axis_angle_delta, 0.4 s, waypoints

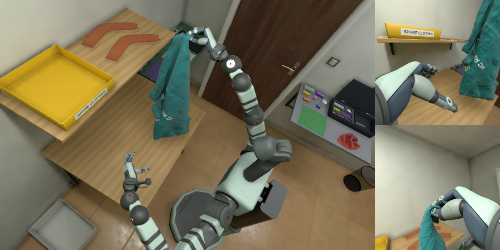R 583 -98 925, 89 35 -30, 46 -70 54, 0, tips 12 32 105, 18 41 105, 4 40 105, -10 39 102. L 491 262 483, 0 -83 -55, -98 10 -16, 81, tips 12 10 103, 18 -89 104, 3 -90 105, -11 -90 102. Base. Camera 252 547 1429, 17 -53 -83, -80 -57 20

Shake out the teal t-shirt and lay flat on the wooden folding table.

right position: 0.0 0.2 0.0; thumb: 0.6 3.7 -2.1; index: -0.4 -2.1 -1.2; middle: 0.0 -1.0 -0.6; ring: 0.0 0.0 0.0
left position: 0.0 0.1 0.0; thumb: 0.0 0.0 0.0; index: 0.0 0.1 0.0; middle: 0.0 0.0 0.0; ring: 0.0 0.0 0.0
